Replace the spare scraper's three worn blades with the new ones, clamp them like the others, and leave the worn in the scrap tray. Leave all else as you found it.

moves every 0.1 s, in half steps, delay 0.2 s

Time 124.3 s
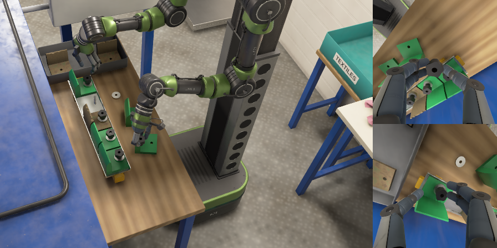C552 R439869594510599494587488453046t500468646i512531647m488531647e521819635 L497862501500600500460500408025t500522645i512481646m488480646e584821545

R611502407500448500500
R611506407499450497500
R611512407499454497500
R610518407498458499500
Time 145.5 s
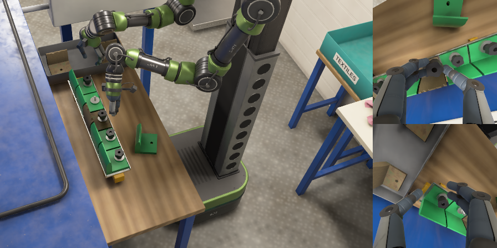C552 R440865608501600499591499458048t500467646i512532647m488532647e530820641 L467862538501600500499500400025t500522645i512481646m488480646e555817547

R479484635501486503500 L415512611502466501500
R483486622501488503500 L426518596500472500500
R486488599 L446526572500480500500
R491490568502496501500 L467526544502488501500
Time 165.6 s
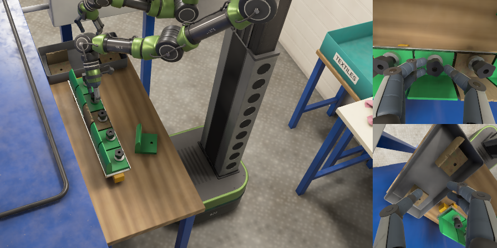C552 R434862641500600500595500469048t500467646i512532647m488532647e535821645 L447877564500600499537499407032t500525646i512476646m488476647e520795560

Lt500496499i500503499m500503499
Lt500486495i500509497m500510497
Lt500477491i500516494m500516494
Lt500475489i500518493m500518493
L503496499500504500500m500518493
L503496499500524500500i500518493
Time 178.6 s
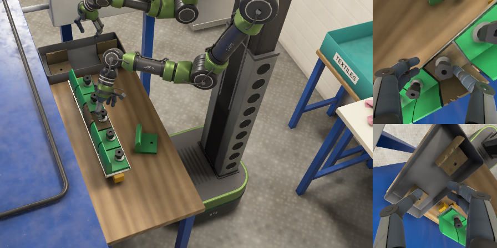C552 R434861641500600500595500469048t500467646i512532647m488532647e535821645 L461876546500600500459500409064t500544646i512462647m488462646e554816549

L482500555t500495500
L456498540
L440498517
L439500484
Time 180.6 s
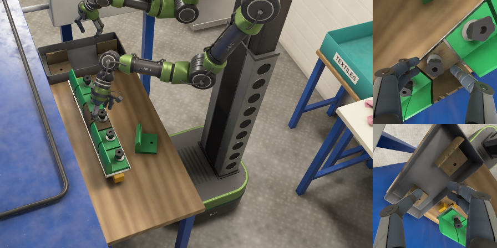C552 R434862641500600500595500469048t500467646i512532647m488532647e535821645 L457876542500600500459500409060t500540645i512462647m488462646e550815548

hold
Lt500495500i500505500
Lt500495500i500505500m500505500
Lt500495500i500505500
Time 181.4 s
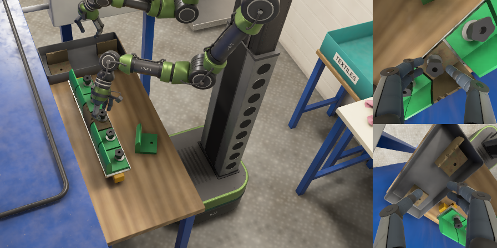C552 R434862641500600500595500469048t500467646i512532647m488532647e535821645 L457876542500600500459500409042t500530645i512471647m488470646e550815548

Lt500495500i500505500m500504500
Lt500495500i500505500m500504500
Lt500498500i500505500m500504500
Lt500501500i500501500m500504500
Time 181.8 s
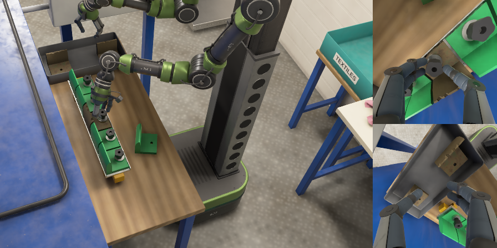C552 R434862641500600500595500469048t500467646i512532647m488532647e535821645 L457876542500600500459500409031t500524645i512477647m488475646e550815548

Lm500504500
Lt500494498i500505498m500502499
Lt500484495i500511497m500508498
Lt500480493i500514495m500511496
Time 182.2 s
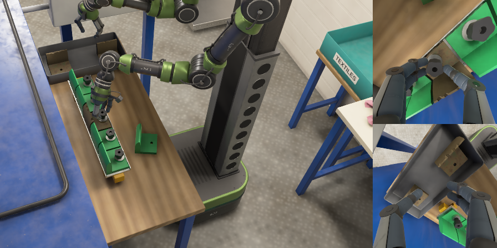C552 R434862641500600500595500469048t500467646i512532647m488532647e535821645 L457876542500600500459500409030t500525646i512479647m488478646e550815548

Lt500483494m500512496
R505498489 L503498499500490500500i500515495
R510498467 L502498501500472500500t500483494m500513496
R518498436500502500500 L502488501500464500500
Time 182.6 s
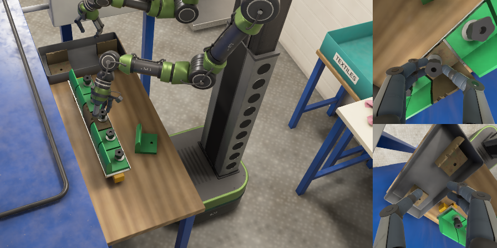C552 R434862641500600500595500469048t500467646i512532647m488532647e535821645 L457876541500600500460500409026t500521645i512479646m488478646e550815548

R525498404500506500500 L502474501500472500500i500516495m500514496
R530496380498508499500 L503458497t500482493
R533496368498510499500 L509446491i500517494m500514495
R535496362498510499500 L524446471500500500500t500481493m500515495
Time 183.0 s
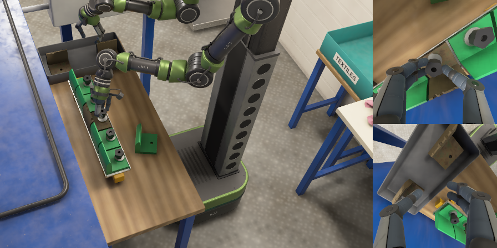C552 R436862630500600500594500467048t500467646i512532647m488532647e536821645 L457874542500600500475500403025t500521645i512479646m488478646e548814548

R536498361500512500500 L548454442500504500500
R536500361500512500500 L570466413
R534500360498514499500 L582476394500506500500
R534500360498514499500 L588482386500508500500
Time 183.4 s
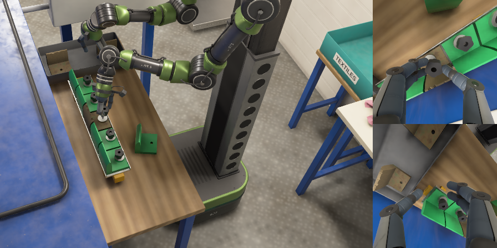C552 R442861608500600500592500461048t500467646i512532647m488532647e533821643 L461865536500600500475500403025t500521645i512479646m488478646e550815547

R533500362498514499500 L591488385500508500500
R535500362498514499500 L591490385500510500500
R535502362498512499500 L591492385498510499500
R534504364498512499500 L590492387498510499500
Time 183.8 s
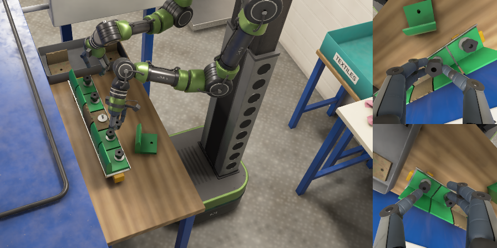C552 R447862585501600500589499454048t500467646i512532647m488532647e526819635 L475863517500600501471501404025t500521645i512479646m488478646e564819543

R534506364498512499500 L590494387498508499500
R534508364498512499500 L591494385500508500500t500480492i500518493m500516494
R533512366498510499500 L591496385500508500500
R531520382498508499500 L591496385497508501500
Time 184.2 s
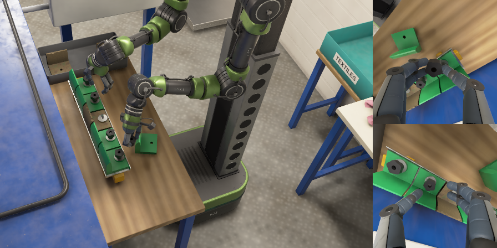C552 R452863562501600500585499448048t500467646i512532647m488532647e520816623 L490862498500600500466501406025t500521645i512479646m488478646e576820542

R523528414 L589498389497508501500t500479491i500519493m500517494
R515526447 L580498400t500478491i500520493
R508518477 L567498418498504499500
L547496444
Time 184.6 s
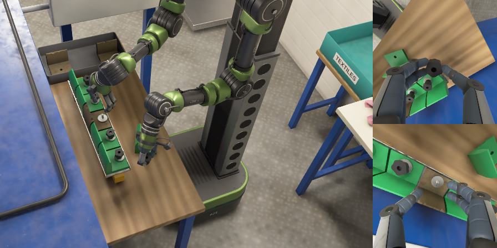C552 R457867543501600499583499444048t500467646i512532647m488532647e516811609 L505862478500600501461501408025t500521644i512480646m488479646e581821543

L526496470
R499498502500500500500
hold
hold
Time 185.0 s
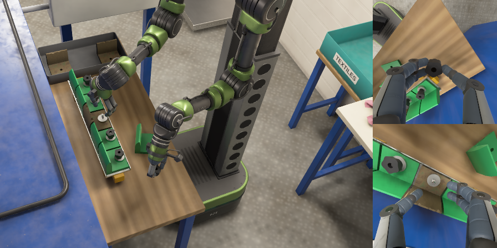C552 R457868541501600499583498444048t500467646i512532647m488532647e515809606 L512861469500600500460500408025t500521644i512480646m488478646e582821543

hold
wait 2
R502498505 L499498506
L497498507
hold
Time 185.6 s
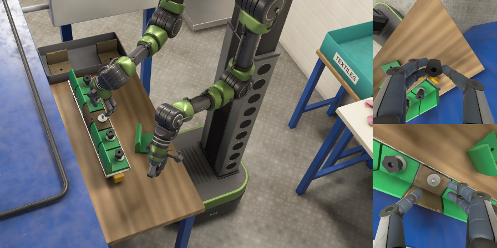C552 R457868541501600499583499444048t500467646i512532647m488532647e515809606 L512861469500600500460500408025t500521644i512480646m488478646e581821543

R500498504
hold
hold
hold
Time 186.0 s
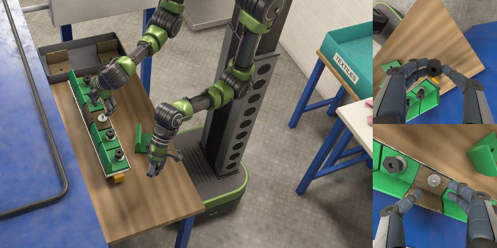C552 R457868541501600499583499444048t500467646i512532647m488532647e515809606 L512861469500600500460500408025t500521644i512480646m488478646e581821543

R501516503
R500536504
R500562504
R502576505
R502570505
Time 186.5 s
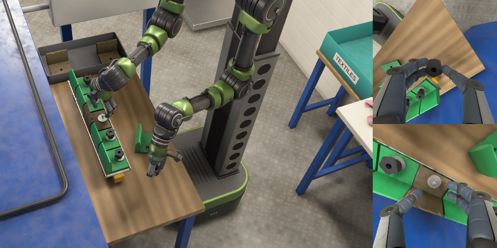C552 R457872541501600499583499444048t500467646i512532647m488532647e515809606 L512861469500600500460500408025t500521644i512480646m488478646e581821543

R503552503
R501530503
hold
hold
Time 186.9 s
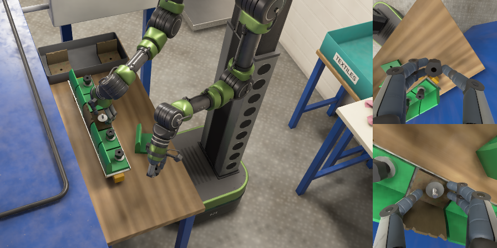C552 R457883542501600500583499444048t500467646i512532647m488532647e514809605 L512861469500600500460500408025t500521644i512480646m488478646e581821543

hold
hold
hold
Rt500505500i500495500m500495500 Li500520492m500518493
hold
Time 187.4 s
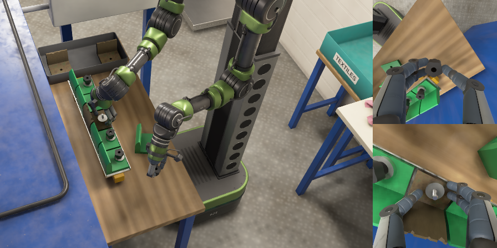C552 R457883542501600500583499444047t500467645i512532647m488532647e514808605 L512861469500600500460500408025t500521644i512480646m488478646e581821543

R503502503i500495500m500495500
Rt500505500i500495500m500495500
Rt500505500i500495500m500495500
Rt500505500i500495500m500495500
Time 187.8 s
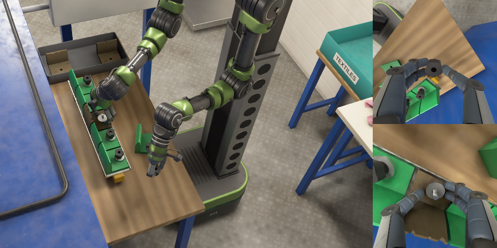C552 R457883542500600500583499444040t500470646i512527647m488527647e514808605 L512861469500600500460500408025t500521644i512480646m488479646e581821543

Rt500505500i500495500m500495500
Rt500505500i500495500m500495500
Rt500501500i500499500m500499500
Rt500507498i500495498m500495498
Rt500513496i500491497m500491497
Rt500516495i500488496m500488496
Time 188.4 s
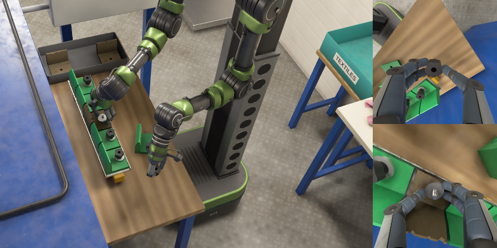C552 R457883542501600499583499444030t500474645i512521647m488521647e514808605 L512861469500600500460500408025t500521644i512480646m488479646e581821543

R503494503
R503482503m500488496
R501470503
R501462503t500510498i500492498m500491498
R501466503
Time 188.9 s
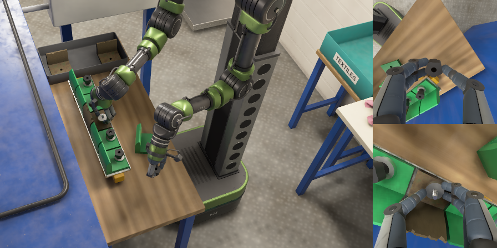C552 R457882542501600499583499444028t500476645i512521646m488521646e514809605 L512861469500600500460500408025t500521644i512480646m488479646e581821543

R501476503t500511496i500491497m500490497
R501488503t500513496i500489497m500489497
Rt500515495i500488496m500488496
hold
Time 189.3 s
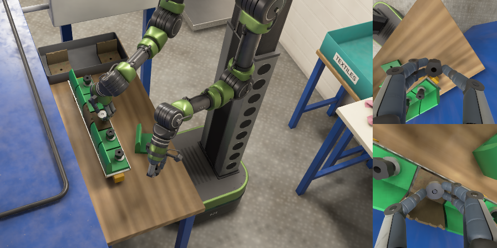C552 R457877542501600499583499444028t500476645i512521647m488521647e515809606 L512861469500600500460500408025t500521644i512480646m488479646e581821543

Lt500479492
R501496503
R501482503
R505470504
R522476519
R544496533
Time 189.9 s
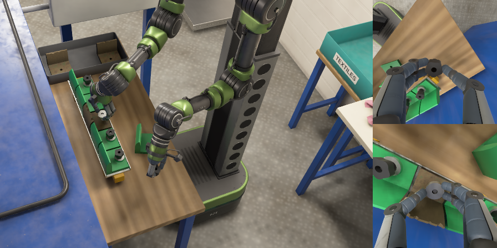C552 R457877542501600499583499444028t500476645i512521646m488521647e515809606 L512861469500600500460500408025t500521645i512480646m488479646e581821543

R566532549
R574562555
R571586556
R566598549
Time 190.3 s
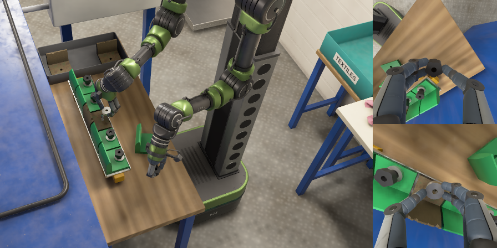C552 R463875546501600499583499444028t500476645i512521646m488521647e519813612 L512861469500600500460500408025t500521645i512480646m488479646e581821543

R551600538
R534594526
R519574515
R509552509
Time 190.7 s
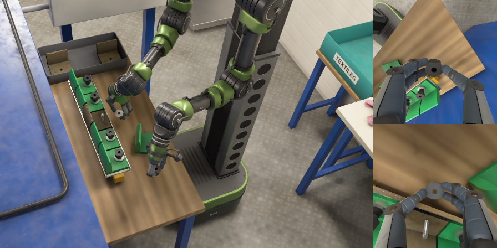C552 R474891554501600499583499444028t500476645i512521646m488521647e525816620 L512861469500600500460500408025t500521645i512480646m488479646e581821543

R503528503
hold
hold
R501498503
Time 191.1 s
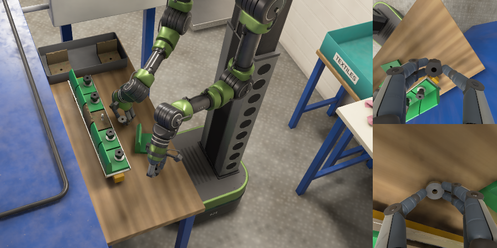C552 R476901555501600499583499444028t500476645i512521646m488521647e525816619 L512861469500600500460500408025t500521645i512480646m488479646e581821543

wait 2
Rt500507498i500494498m500493498
Rt500499500i500499500m500499500
Rt500499500i500502500m500502500
Rt500498500i500503500m500503500
Rt500497500i500504500m500504500
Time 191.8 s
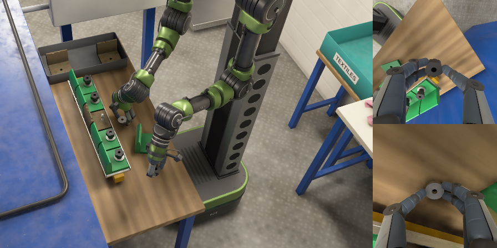C552 R476902555501600499583499444030t500474645i512521647m488522647e525816619 L512861469500600500460500408025t500521645i512480646m488479646e581821543

Rt500493500i500508500m500508500
Rt500495500
Rt500498500
hold
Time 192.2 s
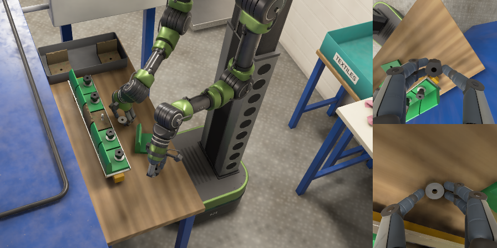C552 R476902555501600499583499444042t500469645i512528647m488528647e525816619 L512861469500600500460500408025t500521645i512480646m488479646e581821543

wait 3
R501486503
R501466503
R498438499498490499500
R493408497499476497500
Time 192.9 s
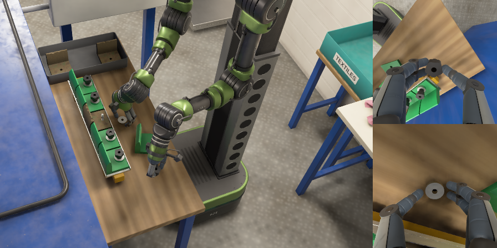C552 R476901555501600499583499444046t500468645i512531647m488531647e525816619 L512861469500600500460500408025t500521645i512480646m488479646e581821543

R481388489498458495500
R466376483498442495500
R449380471497430492500
R435390460499422493500
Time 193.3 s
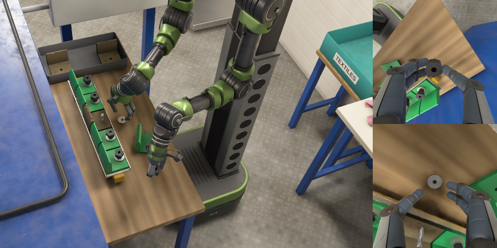C552 R475888554503600499588497453046t500468645i512531647m488531647e527817623 L512861469500600500460500408025t500521645i512480646m488479646e581821543

R419404451499420493500
R406418441499420493500
R399446437501424494500
R394478433501432494500
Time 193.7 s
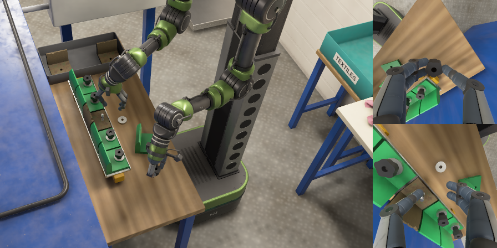C552 R465870548508600500599492493046t500468645i512531647m488531647e523816621 L512861469500600500460500408025t500521645i512480646m488479646e581821543

R411520445500446496500
R444560464499466497500
R475584487500482500500
R496584498
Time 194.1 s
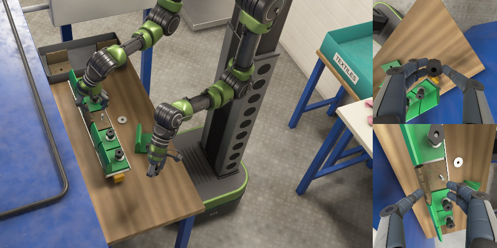C552 R448865537512599504594488533046t500468645i512531647m488531647e511810610 L512861469500600500460500408025t500521645i512480646m488479646e581821543

R503562503
R505536504
hold
hold
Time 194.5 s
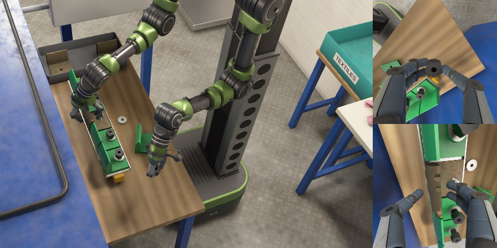C552 R445877535512599505591487540046t500468645i512531647m488531647e507807606 L512861469500600500460500408025t500521645i512480646m488479646e582821543

R501500503
hold
Rt500504500i500495500m500495500
Rm500494500
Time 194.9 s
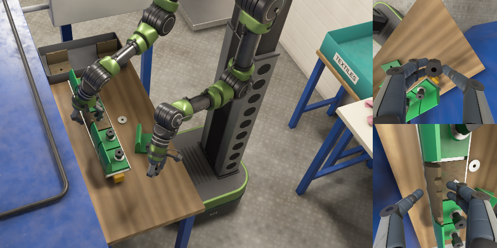C552 R445879535511599505591488540046t500468645i512531647m488531647e507807606 L512861469500600500460500408025t500521645i512480646m488479646e581821543

Rt500505500i500495500m500494500
Rt500505500i500495500m500494500
Rt500504500i500495500m500494500
Rt500504500i500495500m500494500
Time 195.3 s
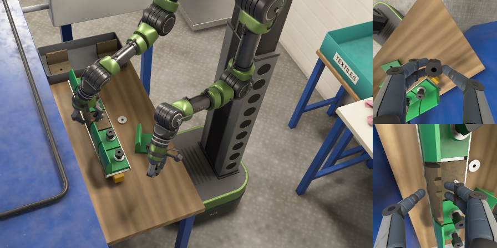C552 R445879535511599505591488540035t500473645i512526647m488525647e507807606 L512861469500600500460500408025t500521645i512480646m488479646e581821543

Rt500504500i500495500m500494500
Rt500504500i500495500m500494500
Rt500504501i500495500m500494500
Rt500504501i500495500m500497500
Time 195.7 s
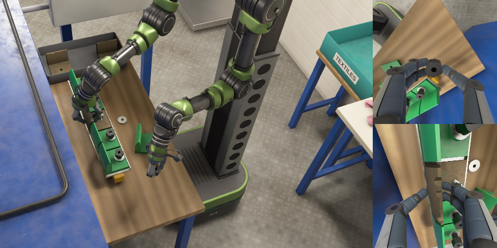C552 R445879535511599505591488540024t500478645i512520647m488518647e507807606 L512861469500600500460500408025t500521645i512480646m488479646e581821543

Rt500501500i500494500m500499499
Rt500509496i500493497m500491496
Rt500518492i500487494m500484494
Rt500524488i500482492m500479492 Lt500480493i500521492m500519493
R501494503i500482492m500480492
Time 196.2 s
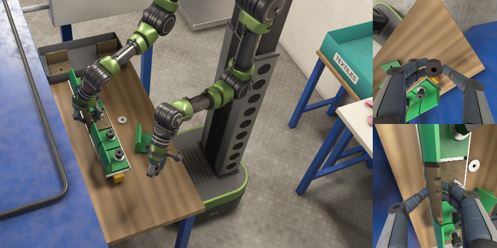C552 R445879535511599505591488540018t500481646i512516647m488516647e507807607 L512861469500600500460500408025t500521645i512480646m488479646e581821543

R501478503
R501456503
R499436502t500522490
R499424502
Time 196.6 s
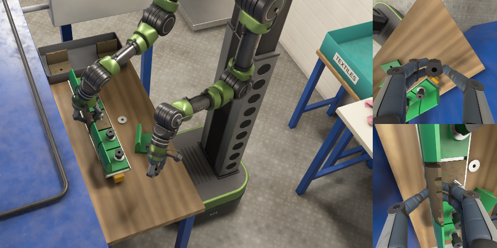C552 R445879535511599505591488540016t500483644i512516646m488515647e508807607 L512861469500600500460500408025t500522645i512481646m488479646e581821543

R499414502
R498408504500502500500
R498396510500508500500
R497386521500516500500
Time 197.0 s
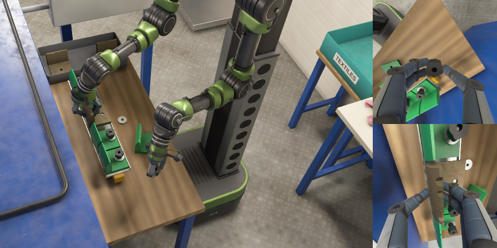C552 R445868535511599505591488540016t500483644i512516646m488516647e508808608 L512861469500600500460500408025t500522645i512481646m488479646e582821543

R493380541500524500500
R488380562501528498500
R482394589501532498500
R479412607501536498500
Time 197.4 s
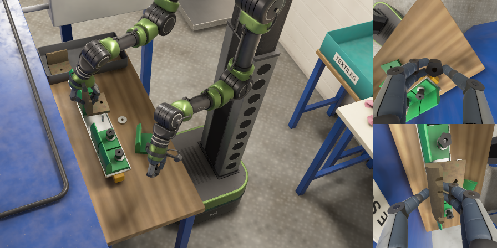C552 R444851538511599504594488533016t500483644i512516646m488516647e508808608 L512861469500600500460500408025t500522645i512481646m488479646e581821543

R476434623501540498500
R474452633501542498500
R471470638501542498500
R472486641501544498500
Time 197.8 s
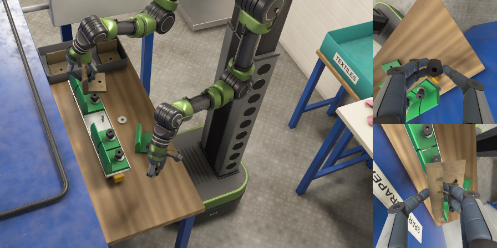C552 R441835553512599501598488514016t500483644i512516646m488516647e507810613 L512861469500600500460500408025t500522645i512481646m488479646e581821543

R471498643502546501500
R472510641502548501500
R471518638502548501500
R471526638503548499500
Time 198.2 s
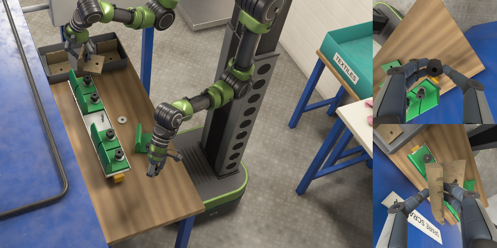C552 R436832575512599498599487490016t500483644i512516646m488516647e508813622 L512861469500600500460500408025t500522645i512481646m488479646e581821543

R473536635501548498500
R474542633501548498500
R475550629502546501500
R476558627502544501500
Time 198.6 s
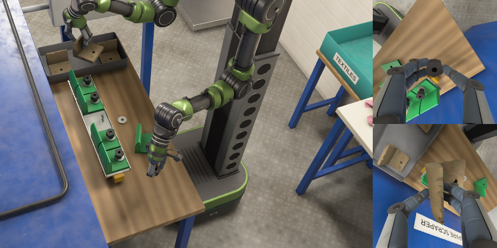C552 R431836598512599495592487463016t500483644i512516646m488516647e510815630 L512861469500600500460500408025t500522645i512481646m488479646e581821543

R477566621502542501500
R478574617500542500500t500521491i500481492m500479491
R480584609500540500500
R482594599502536501500
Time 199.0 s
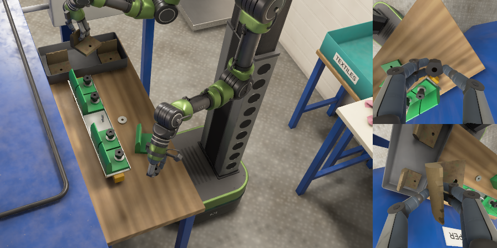C552 R426846619510599492579487440016t500483644i512516646m488516647e512817637 L512861469500600500460500408025t500522645i512481646m488479646e581821543

R484606585502532501500
R487614569502530501500
R492620547502524501500
R497620527502518501500
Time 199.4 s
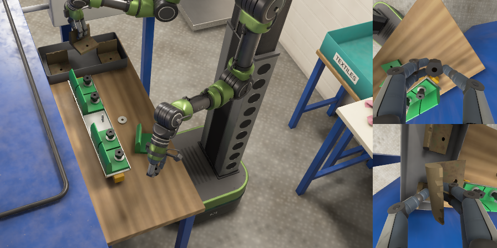C552 R422861636508599490564487425016t500483644i512516646m488516647e513817641 L512861470500600500460500408025t500522645i512481646m488479646e581821543

R501614513
R503602503499504502500
R502580501
R503554499
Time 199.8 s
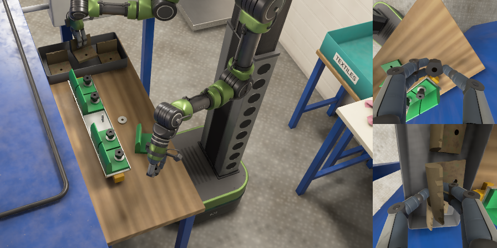C552 R421881642508599490555487417016t500483644i512516646m488516647e512817642 L512861470500600500460500408025t500522645i512481646m488479646e581821543

R503528499
hold
R503502499
hold
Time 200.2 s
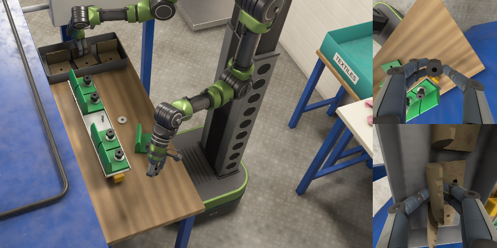C552 R421893642507599490555487417016t500483644i512516646m488515647e511817642 L512861470500600500460500408025t500522645i512481646m488479646e581821543

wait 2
Rt500511496i500490496m500489496
Rt500501500i500499500m500499500
Rt500499500i500501500m500501500
Rt500498500i500503500m500503500
Rt500497500i500504500m500504500
Rt500492500i500509500m500510500
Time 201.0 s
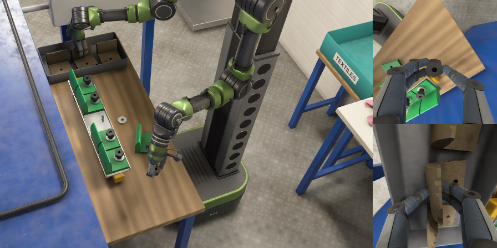C552 R421893642507599489555488417020t500480645i512517647m488517647e511817642 L512861470500600500460500408025t500522645i512481646m488479646e581821543

Rt500488500i500512500m500513500
Rt500491500
hold
hold
